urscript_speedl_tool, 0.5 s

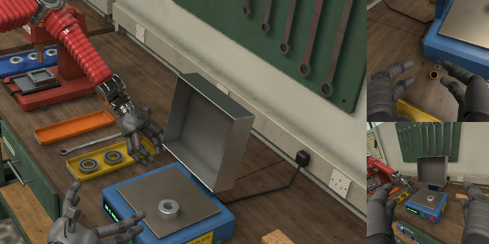R -93 775 825, 44 7 90, 90 6 -44, 126, tips 18 -74 147, 18 74 147, -18 74 147, -18 -74 147. L -8 1047 1362, 60 70 -39, -55 0 -83, 51, tips 18 34 147, 18 -34 147, -18 -34 147, -18 34 147. Camera 1124, 4 56 83, 100 -8 0

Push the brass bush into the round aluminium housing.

speedl(in_tool([0.000, 0.000, 0.000, 0.00, 0.00, 0.00]), a=5) # right
rq_move(0) # right
set_thumb([0.000, 0.000, 0.000]) # right
set_index([0.000, 0.000, 0.000]) # right
set_middle([0.000, 0.000, 0.000]) # right
set_ring([0.000, 0.000, 0.000]) # right
speedl(in_tool([-0.001, 0.021, 0.000, -0.02, 0.00, 0.02]), a=5) # left
rq_move(154) # left
set_thumb([0.000, -0.002, 0.000]) # left
set_index([0.000, 0.003, 0.000]) # left
set_middle([0.000, 0.004, -0.001]) # left
set_ring([0.000, -0.004, -0.001]) # left
